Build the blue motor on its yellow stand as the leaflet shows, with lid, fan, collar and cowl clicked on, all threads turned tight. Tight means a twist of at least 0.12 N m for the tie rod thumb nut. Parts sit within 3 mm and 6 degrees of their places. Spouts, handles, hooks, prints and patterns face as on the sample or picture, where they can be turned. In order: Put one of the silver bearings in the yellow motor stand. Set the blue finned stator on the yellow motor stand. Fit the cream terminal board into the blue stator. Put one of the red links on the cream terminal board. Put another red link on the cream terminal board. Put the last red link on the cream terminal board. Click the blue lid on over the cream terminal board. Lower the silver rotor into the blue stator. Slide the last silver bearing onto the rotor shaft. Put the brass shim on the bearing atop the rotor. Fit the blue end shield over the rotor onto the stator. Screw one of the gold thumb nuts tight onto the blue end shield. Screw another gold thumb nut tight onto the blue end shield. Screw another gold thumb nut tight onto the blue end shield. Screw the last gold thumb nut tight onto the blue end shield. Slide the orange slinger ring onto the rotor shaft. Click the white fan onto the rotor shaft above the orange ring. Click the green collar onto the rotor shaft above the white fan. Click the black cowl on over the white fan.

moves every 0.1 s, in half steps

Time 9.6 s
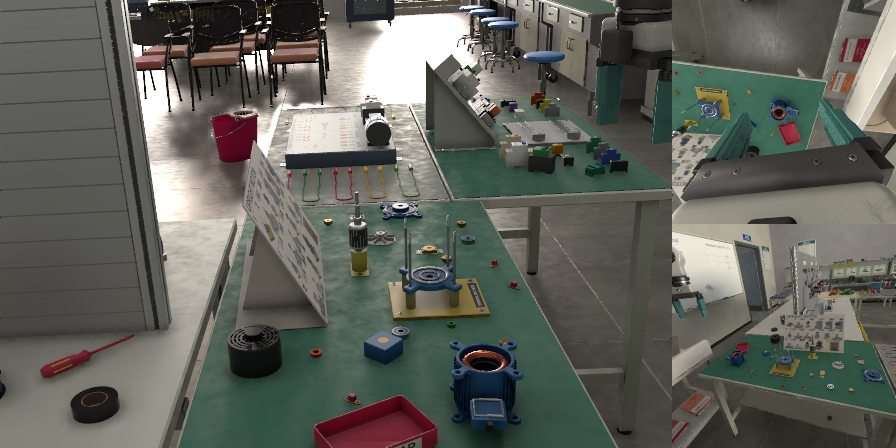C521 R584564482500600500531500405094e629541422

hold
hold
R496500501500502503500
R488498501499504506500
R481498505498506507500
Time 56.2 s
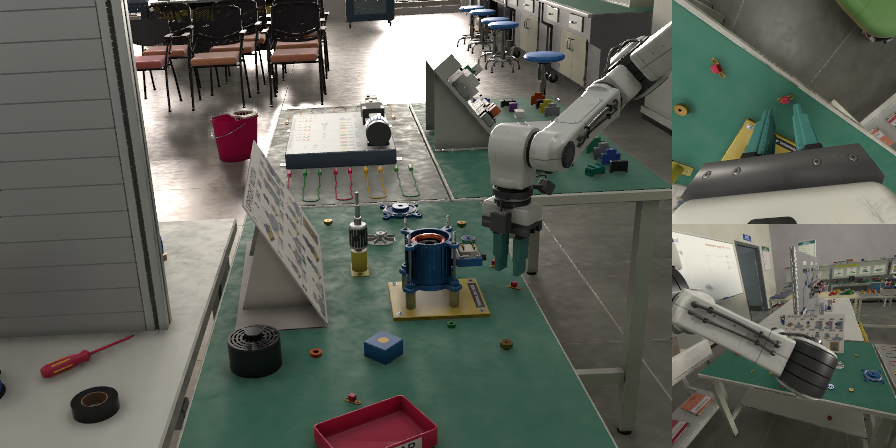C521 R569652572500600500572500431028e637569618

hold
hold
hold
R503510495500488500500
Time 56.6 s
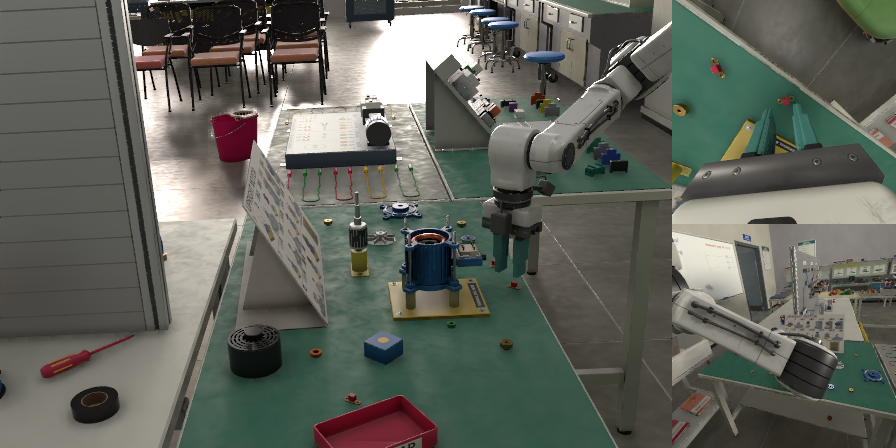C521 R569652572500600500572500431028e637570618

R504524493500476500500
R503534495502482499500
R501534498
R501522498
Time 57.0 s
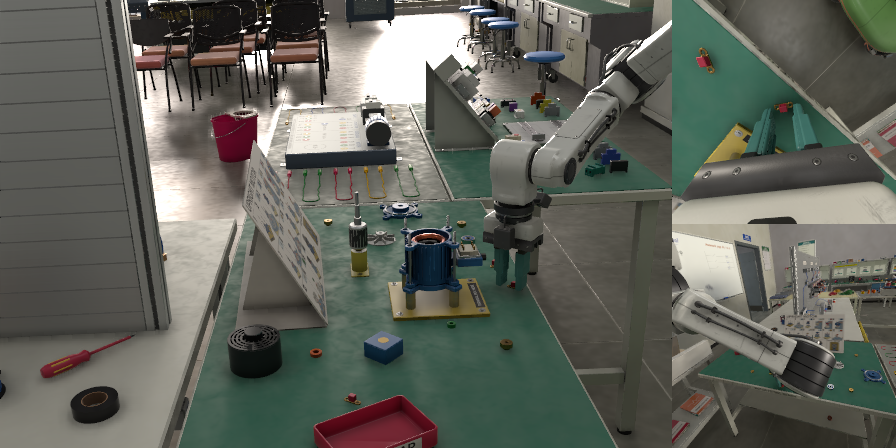C521 R569659571500600500579500439028e635571617

hold
hold
R500498500498500501473
hold
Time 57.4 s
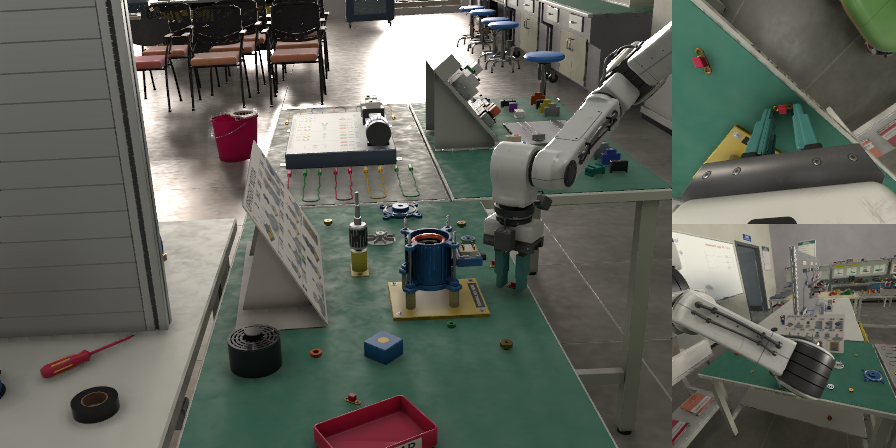C521 R569659571500600500579500439028e635572617

hold
hold
hold
hold
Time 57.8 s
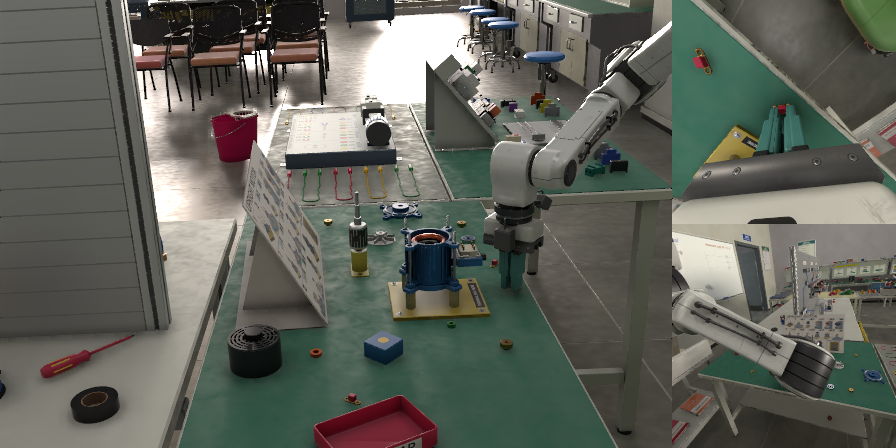C521 R569659571500600500579500439009e636572617

hold
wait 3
R496466499500488500500
R491430496500476500500
R482406495500466500500
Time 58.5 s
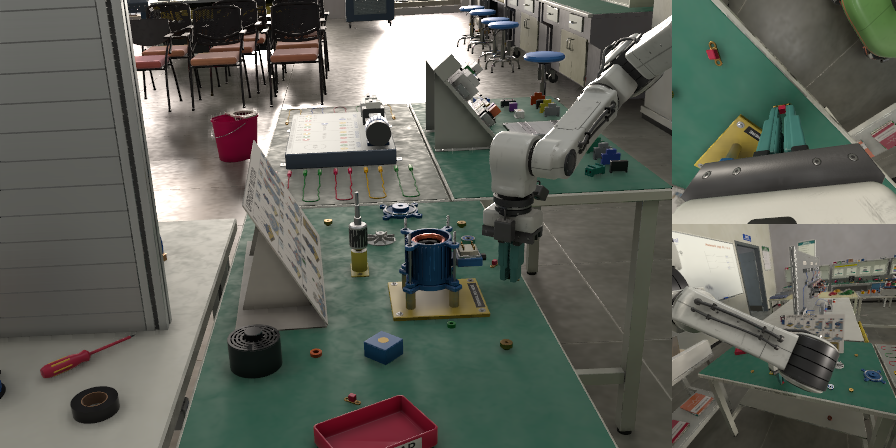C521 R569654570500600500582500443009e634567619

R474402491500460500500
R466402489500456500500
R458406485500456500500
R441422482500456500500
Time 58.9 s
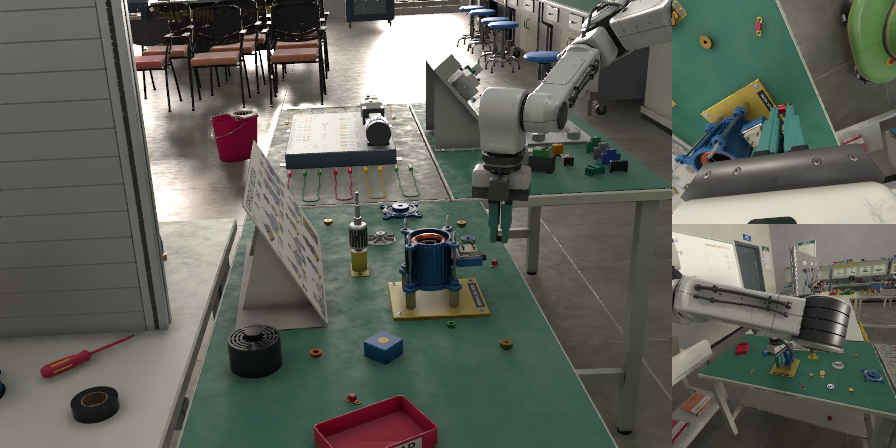C521 R563634569500600500595500469009e624550623

R429444477500458500500
R433484478500464500500e425476486
R452516485500470500500e446500485
R475522493e472506491
